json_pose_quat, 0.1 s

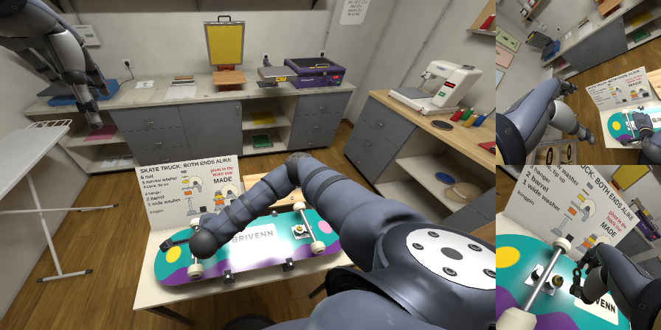R 444 -47 997, 4 -2 -100, 95 -31 4, 7, tips 18 31 107, 18 61 109, 6 43 68, -10 41 61, -21 40 54. L 468 49 1504, 0 0 -100, -100 0 0, 96, tips 15 12 123, 21 -106 124, 4 -106 125, -13 -107 122, -28 -104 102. Base. Camera 123 -37 1629, 64 -33 -70, -46 -89 0
{"right": {"position": [0.444, -0.047, 0.997], "rotation": [0.019, 0.809, 0.587, 0.012], "gripper": 0.007, "thumb": [0.018, 0.031, 0.107], "index": [0.018, 0.061, 0.109], "middle": [0.006, 0.043, 0.068], "ring": [-0.010, 0.041, 0.061], "little": [-0.021, 0.040, 0.054]}, "left": {"position": [0.468, 0.049, 1.504], "rotation": [0.001, 0.708, -0.707, 0.000], "gripper": 0.096, "thumb": [0.015, 0.012, 0.123], "index": [0.021, -0.106, 0.124], "middle": [0.004, -0.106, 0.125], "ring": [-0.013, -0.107, 0.122], "little": [-0.028, -0.104, 0.102]}, "base": [0.000, 0.000, 0.000]}

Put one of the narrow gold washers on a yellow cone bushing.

{"right": {"position": [0.436, -0.028, 0.999], "rotation": [0.015, 0.807, 0.591, 0.010], "gripper": 0.000, "thumb": [0.018, 0.034, 0.105], "index": [0.019, 0.054, 0.105], "little": [-0.021, 0.040, 0.055]}}
